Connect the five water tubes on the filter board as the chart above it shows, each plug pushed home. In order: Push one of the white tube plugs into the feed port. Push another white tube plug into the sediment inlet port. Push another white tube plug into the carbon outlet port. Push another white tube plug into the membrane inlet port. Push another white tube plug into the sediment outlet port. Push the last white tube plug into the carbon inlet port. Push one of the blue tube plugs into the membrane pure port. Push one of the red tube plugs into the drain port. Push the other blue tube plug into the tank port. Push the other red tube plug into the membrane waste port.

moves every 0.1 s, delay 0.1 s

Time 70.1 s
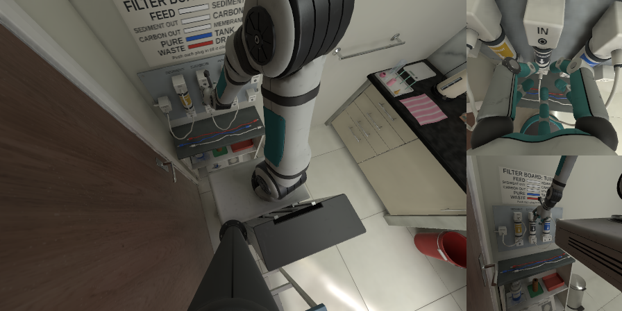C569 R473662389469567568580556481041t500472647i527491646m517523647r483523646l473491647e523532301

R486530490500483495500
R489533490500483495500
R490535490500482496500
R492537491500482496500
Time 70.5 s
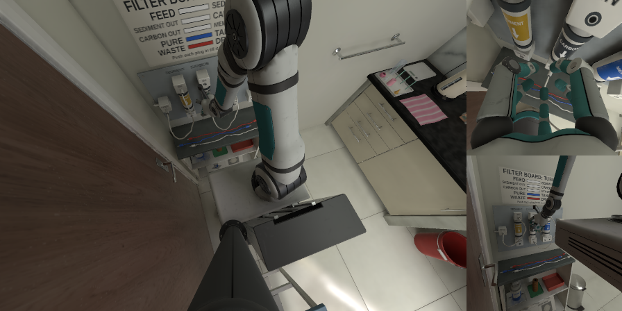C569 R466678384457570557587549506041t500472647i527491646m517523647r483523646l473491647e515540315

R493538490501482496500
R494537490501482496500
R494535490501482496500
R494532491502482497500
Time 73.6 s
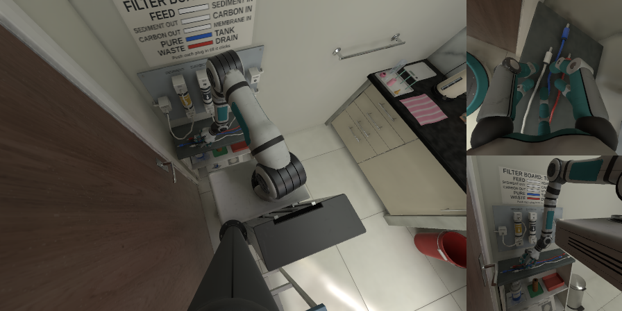C569 R446741362438578492512520597036t500474647i526492647m515521647r484522647l476492647e496592349

R481503501t500501500i499500500m499498499r501499500l502501499
R484505500t500506497i491503496m494492495r505493496l509503495
R487507499t500501500i499500500m499499500r501499500l501500500
R491508499t500502499i497501499m498498499r502497499l503501499
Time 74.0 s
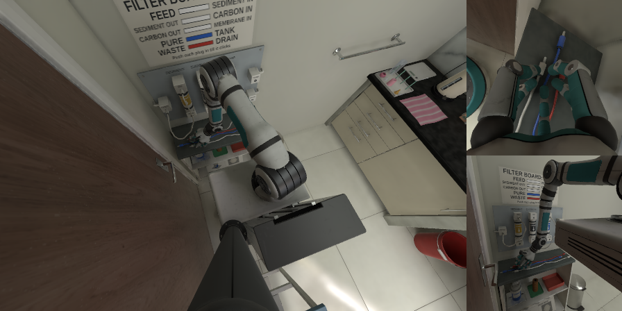C569 R439743362438578492511520597026t500479645i521493645m512516645r487517645l481494645e493594347

R495508498t500505498i493502497m496494497r505494497l507502497
R497508499t500499501i501500501m501502501r499501501l498499501
R498508499
R499508499l494498503
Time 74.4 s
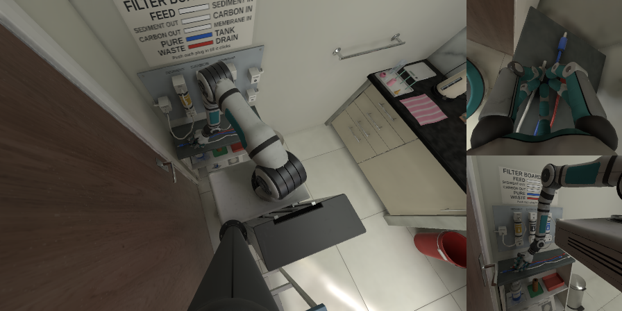C569 R436747362438578492511520597024t500479646i519494645m511516645r488516645l482494645e490600347

R499506499
hold
R501500499
hold
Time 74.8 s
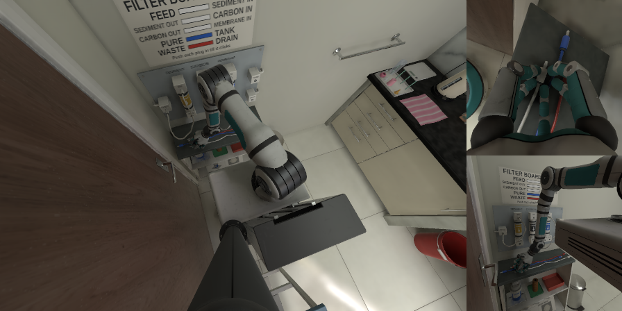C569 R436749362438578492512519597028t500478647i521493646m513518646r487518646l479493646e490601347

hold
R501501499t500502500i499500500m500499500r500500501l501501500
R501502499t500505500i496501500m497496500r502497500l505502500
R501502499t500509500i492502500m495493500r504494500l508503500
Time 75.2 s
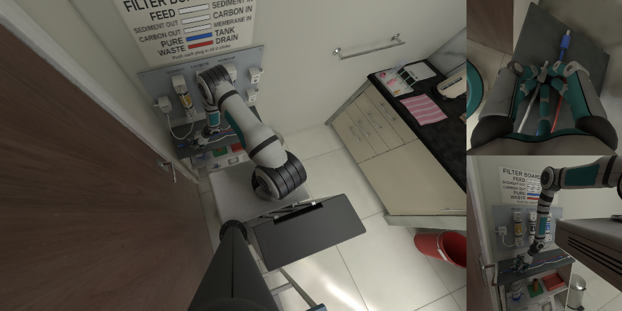C569 R436749362438578492512519597025t500480647i520494646m512517646r489517646l480494647e489602347

R501503499t500505500i490503500m494492500r504492500
R501503499t500505500i495501500m497496500r501496501l500500499
R501503499t500504500i495502500m498497500r497500501l498500500
Rt500507497i493502496m495494496r502493496l509504496
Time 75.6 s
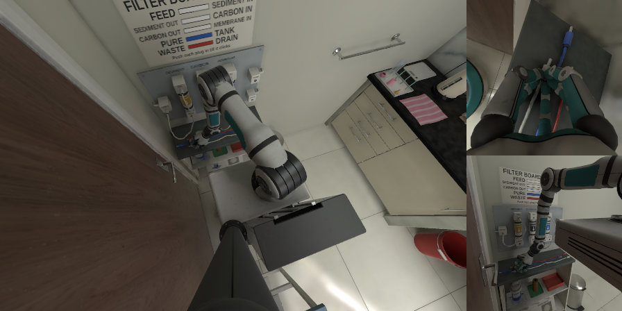C569 R436751362438578492511519597011t500487647i513496647m508511647r494513646l485494646e489603347

Rm495493495r502493496
Rt500505497i493502496m495494496r502492497l510505497
R500499499l508504496
R500490499
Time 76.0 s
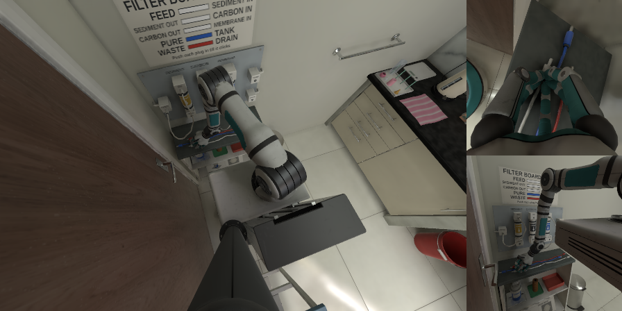C569 R436751362438578492511519597007t500489646i511496646m507508646r495512646l488495646e489603347

R500479499499501500500
R502473501497505501500
R504473502495510501500
R504477503493514501500t500499501i501500501m500501501r497499501l499501500
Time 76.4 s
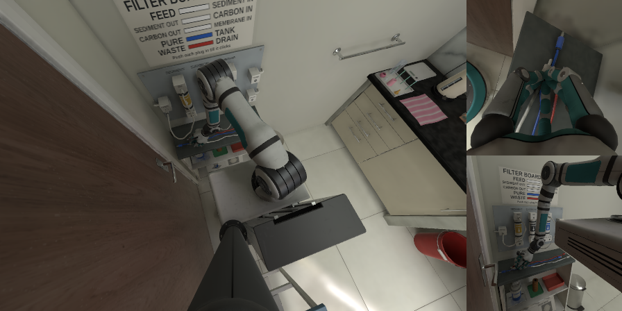C569 R437741363437577494519523595006t500490645i510496646m507508646r495512646l488495646e491594346

R504481504493516501500t500501499i497501498m497498498r500495498l504502498
R505483505493516502500t500504498i493502496m495495496r502492496l508504496
R505484505492516502500m495494496
R505485504492516503500
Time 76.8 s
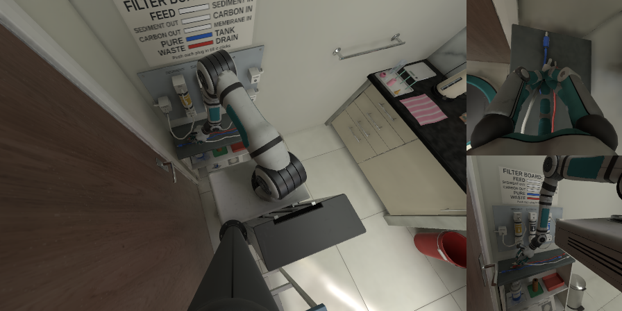C569 R438734365435576500538533587006t500489646i510496646m507508646r495511646l487495646e492588345

R505486503493516504500
R505487504493516504500
R505487504493516504500
R504487504493516506500
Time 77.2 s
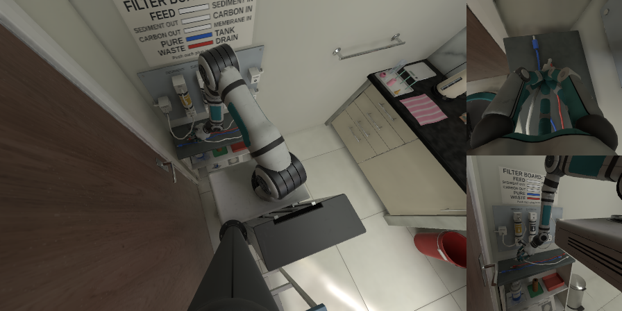C569 R439729367432573507555544571006t500490646i510496646m507508646r495511646l488495647e494584344

R504489504494516506500
R504490504494515507500
R504489505494515508500
R505489505494515508500
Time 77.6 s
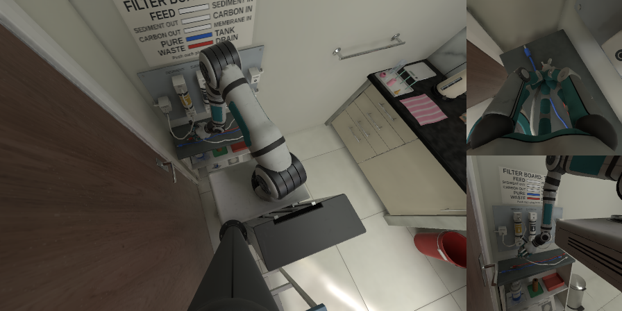C569 R441724369428567517565556552006t500490646i510496646m507508646r495511646l488495646e495581344

R505489505494515507500
R505489505494516507500
R505489505495516508500
R505489504495515508500
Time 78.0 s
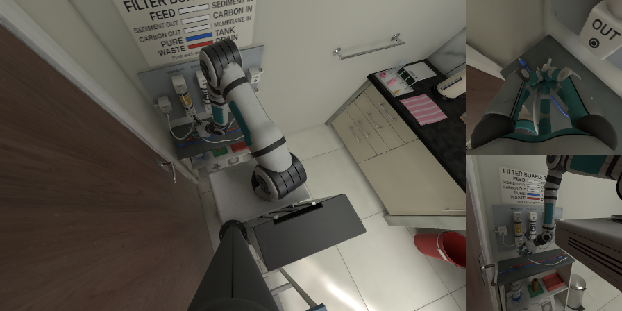C569 R442719372426561530567569527006t500490646i510496646m507508646r495511646l488495646e496580343

R505488505495515508500
R505488505496516508500
R505488505496515509500
R505489504496514509500
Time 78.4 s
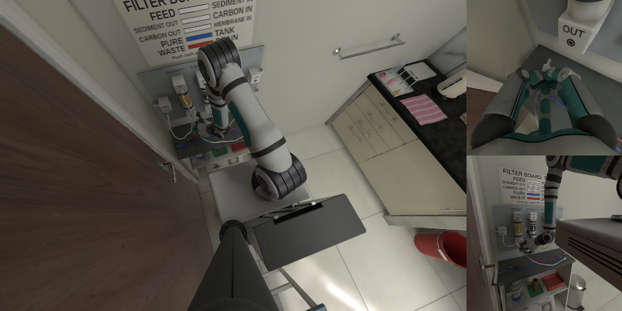C569 R444714375427554542562578507006t500490646i510496646m507508646r495511646l488495646e495578342

R505490504497513507500
R504493502499509505500i494502497l507503496
R502496500500505503500
hold
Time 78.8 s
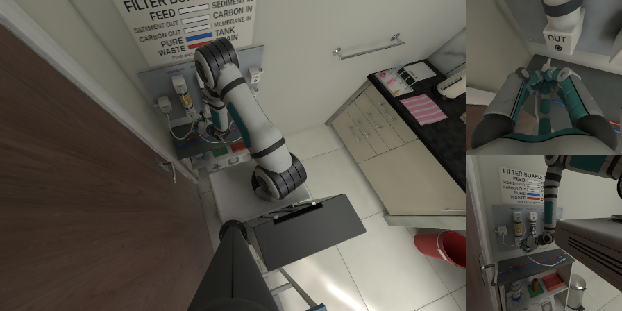C569 R445711377429550550556583497006t500490646i510496646m507508646r495511646l488495646e493578341

hold
hold
hold
hold
R501496505499501500500
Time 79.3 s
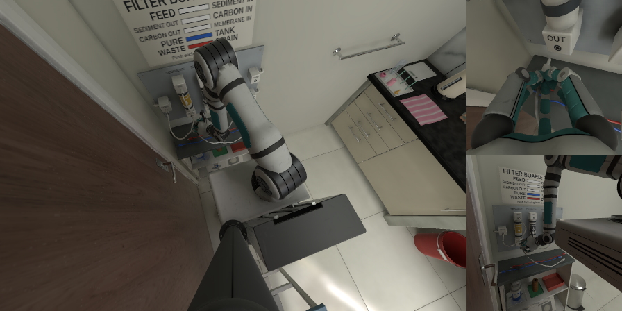C569 R445711377430550551556583496006t500490646i510496646m507508646r495511646l488495646e493578340

R500494511497502499500
R500494513497503499500
R500495512497503499500r502493497
R499498509r502492496
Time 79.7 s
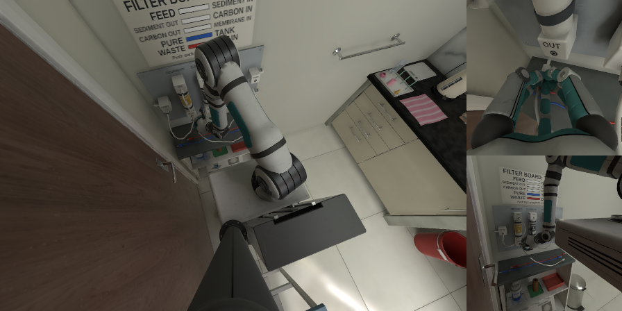C569 R445709381432552551557582492006t500490646i510496646m507508646r495511646l488495646e495575340

R498501506
R497503504
R498503503
R499502503
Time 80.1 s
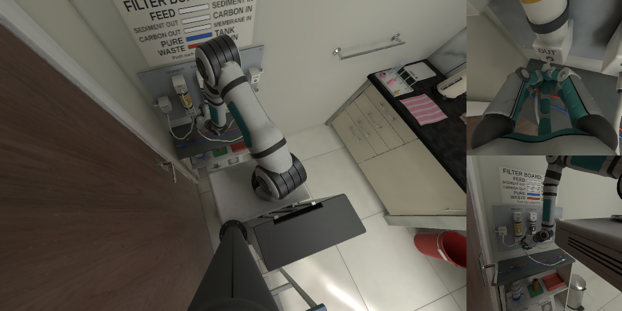C569 R443710384433553551557582490006t500490646i510496646m507508646r495511646l488495646e494576340

R499500503
R499499502501501500500
R499498503502502501500
R499498505502502501500
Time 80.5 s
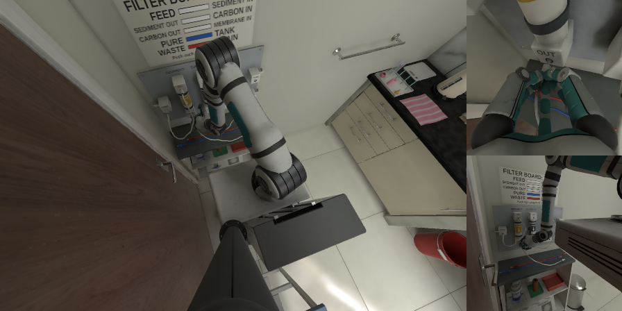C569 R442711385433553552557582490006t500490646i510496646m507508646r495511646l488495646e493577340

R499498506502502501500
R499498507502502501500
R499498506502502500500
R499497508
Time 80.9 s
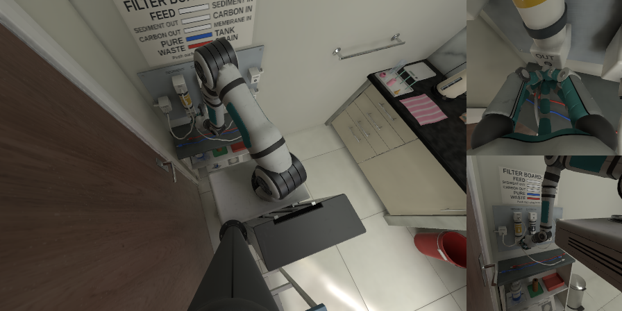C569 R442711387434551555556582491006t500490646i510496646m507508646r494511646l487495647e493578340

R498497510502502501500
R498497512r503492496
R498497513l509503495
R499497510
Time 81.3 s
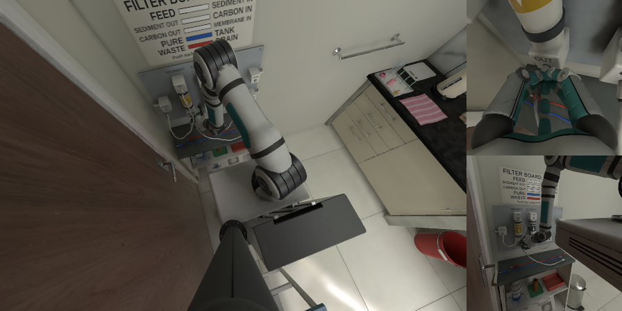C569 R441710389435550556556582491006t500490645i510496646m506508646r494512646l486495647e492578341

R499496510
Rl511503495
R500497508
R500499503
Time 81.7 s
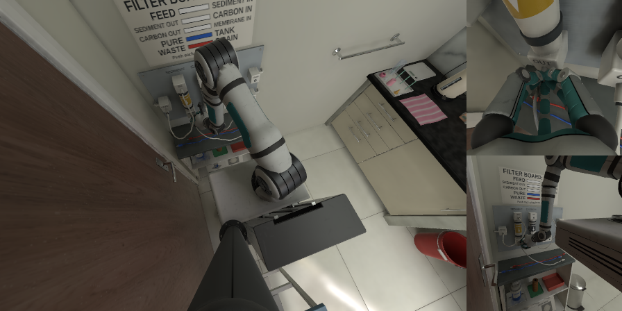C569 R442710390435551556556582491007t500490645i510497646m505508645r492513647l485494647e493578341

R500500499
R500501495500500500500
R501501494t500504498i493502496m497494496r505490495l510505495
R501500495t500505497i492503495m496494495r505490494l510506494
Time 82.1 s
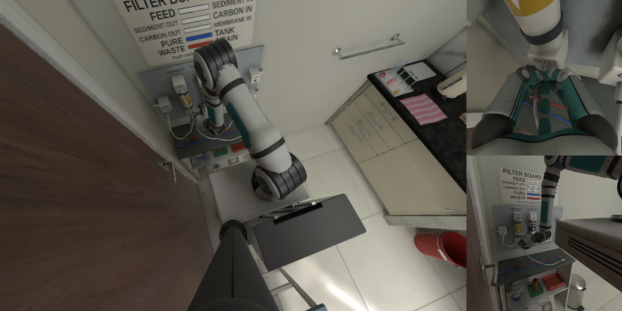C569 R442710388434551556556582491006t500490645i510497646m505508645r494512647l488493646e493578340

Rt500506497i490503495m495493495r505489494l511506494
Ri489504494m494492495r505488493l512506493
Rt500499501i499500500m500501501r499497499l501503499
R502499498t500498501i501500500m501502501r498498500l501503500
Ri500500501m501502501r498497500
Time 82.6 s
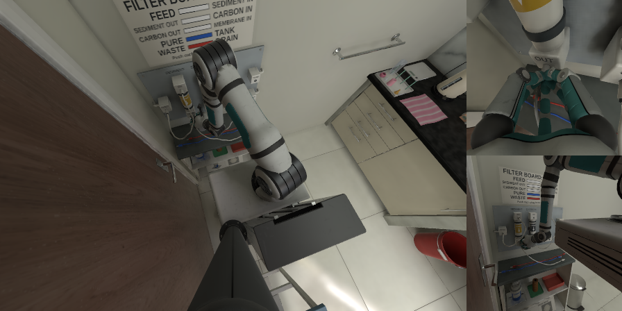C569 R442711387435551556556582491005t500490646i510496646m506507646r495511647l488494646e492578340

Rl502503500
Rr498496499
Rt500498500i501500499m500502500r497497499l501503499
R500499500t500494500i504499499m502504500r494500499l497502498
R500499502501501501500t500491500i507498499m504507500r491504499l492501498
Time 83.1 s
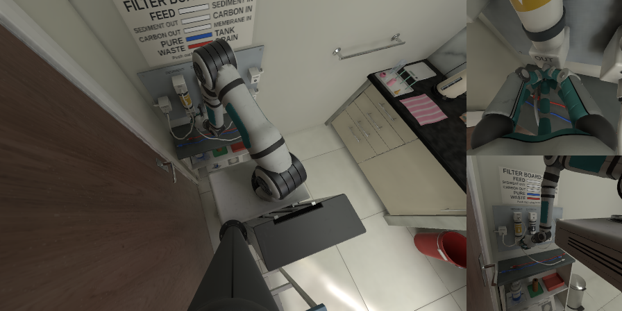C569 R442711387435550556556582491008t500488646i512496648m508510647r494511647l488495648e492578340

Rt500489501i510497500m506509500r488508499l487499499
R500499500500500500500t500489500i511496500m507510500r486512499l483497499
Rt500491500i510497500m506508500r486513500
Rt500495500i506498500r489511500l495497501
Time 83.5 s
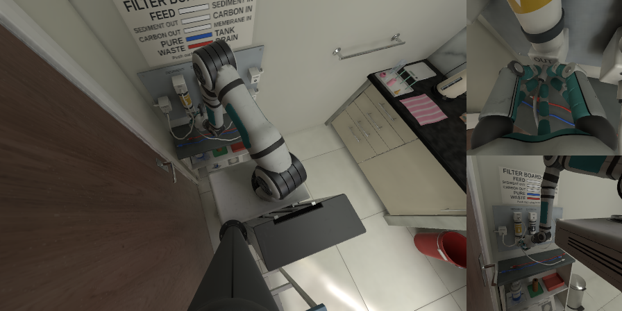C569 R441711388435550557556583491033t500475647i522493646m514519646r484520645l475494645e492579340

Rr499504501
R503498500r504499502l502499501
R506495499r506497501
R510491498r504497501
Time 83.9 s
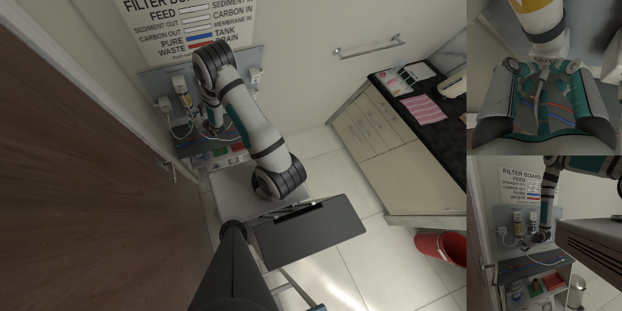C569 R442710388435550557556583491044t500471647i527491647m517523647r480526646l472491646e493578340

R512489497
R513488495
R515488491
R517489487500501500500
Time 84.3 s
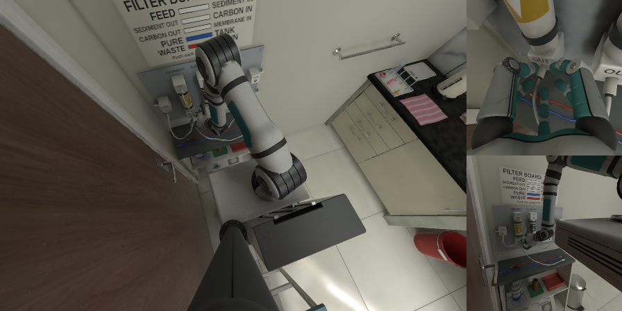C569 R447706387435550557556583491041t500471647i527491647m517523647r483523647l473491646e496573339

R521492481500504498500
R523497475500507497500
R525503470500510495500
R526507468499512494500
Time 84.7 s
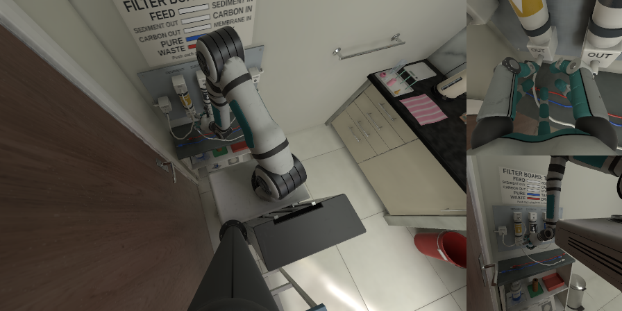C569 R456704378441552561558581487041t500471647i527491647m517523647r483523647l473491646e494569335

R527510467499513493500
R528512466499515493500
R530514468499516492500
R533516472498517491500
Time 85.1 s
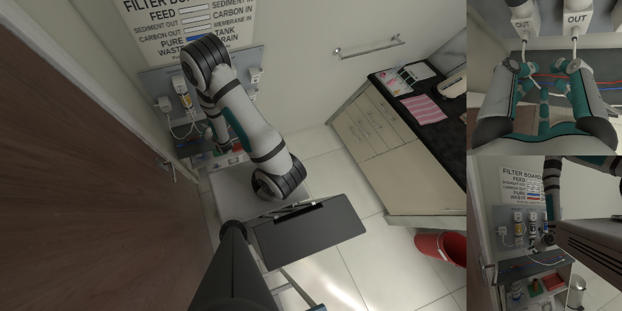C569 R468709364460559571562574473041t500471647i527491647m517523647r483523647l473491646e483572327

R535517477497517491500
R535519482497517492500
R536520488497517491500
R537521492497517491500
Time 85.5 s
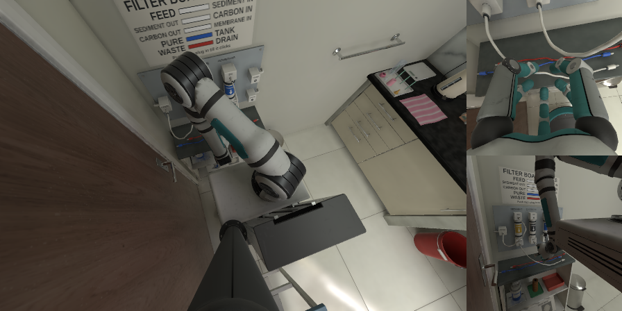C569 R484717356486565575562565455041t500471647i527491647m517523647r483523647l473491646e474578322

R537521496496517491500
R538522500495517491500
R539522504494517492500
R539523506494516492500
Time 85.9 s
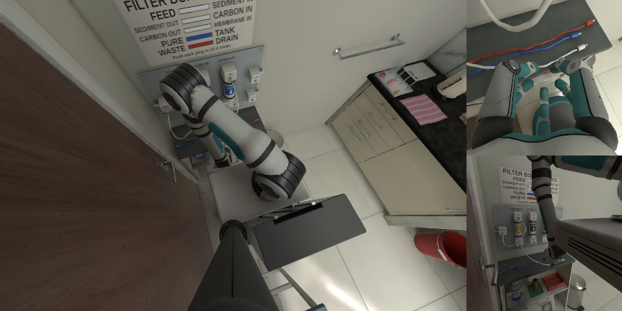C569 R501727355513569571556554437041t500471647i527491647m517523647r483523647l473491646e474585327

R537522509494516492500
R536521511493516493500
R532520513492516494500
R528518516492516494500
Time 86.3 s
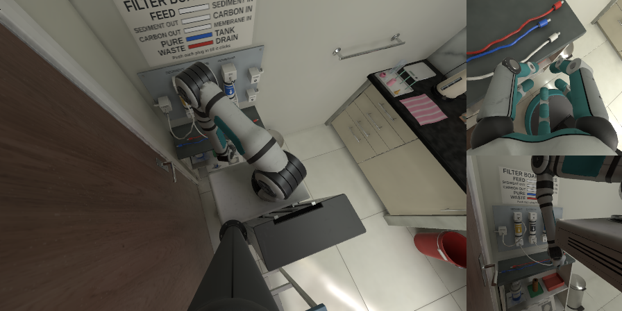C569 R517736359537573558544541420041t500471647i527491647m517523647r483523647l473491646e482591338

R519514523491516495500
R508509529491515496500
R493502534492512497500
R480496535493509499500
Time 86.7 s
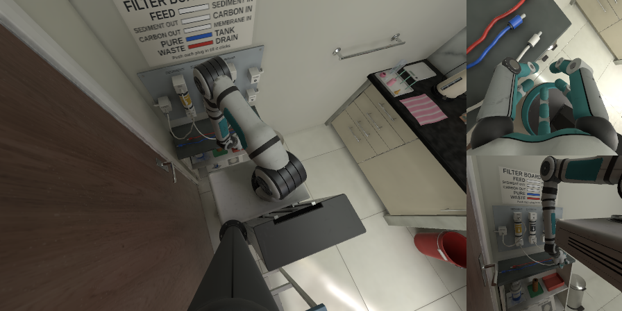C569 R523742368552575540529529409041t500471647i527491647m517523647r483523647l473491646e490593345

R475492532495507499500
R478492527496506499500
R486495518497504500500
R494497509
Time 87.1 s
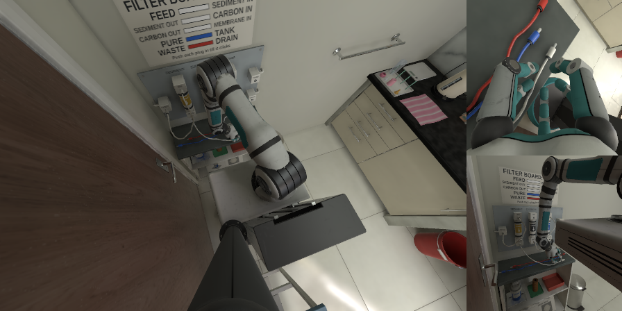C569 R513740382557577527518520404041t500471647i527491647m517523647r483523647l473491646e491592345

hold
hold
R501499500
hold
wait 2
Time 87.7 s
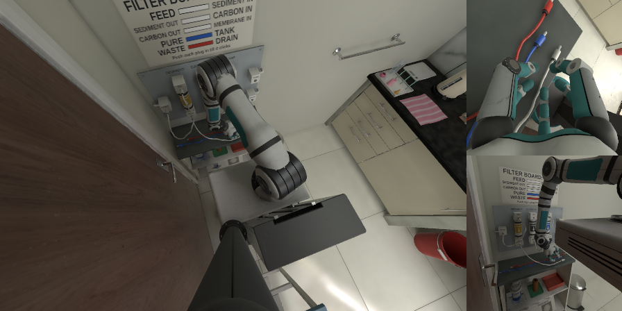C569 R512739384557578526517520403041t500471647i527491647m517523647r483523647l473491646e491592345

R512501500501497498500t500504500i497501500m498497500r502497500l503501500
R522502501502493496500t500506500i495501500m497496500r503496500l504501500
R527503501502491495500m497496500r503496500l504501500
R526504502502491495500t500501500i499500500m499499500r501499500l501500500
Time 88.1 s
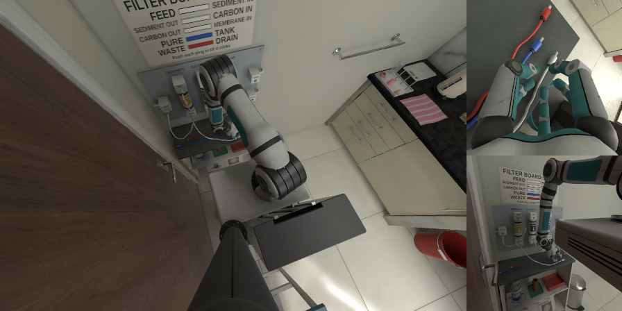C569 R518740385558575531525521405034t500476647i524492647m515520647r485521647l475492646e493593347

R524506502502493496500t500505498i493503497m496494497r505493497l507502498
R520507503502495497500t500501500i499501500m499499500r501499500l502501500
R515509503501497498500
R510510502t500498501
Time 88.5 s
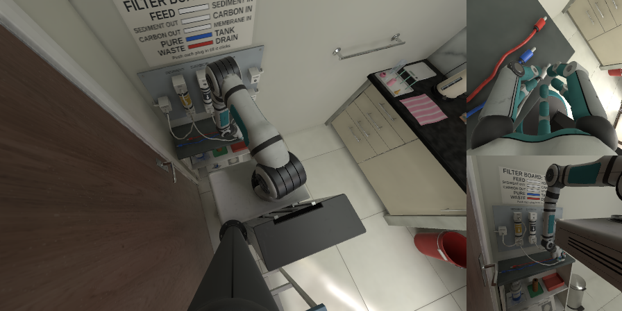C569 R527744386559571539535521409027t500478646i521493646m513518646r487518646l479493646e497598351

R506510502
R504509501
R503508501
R502506500
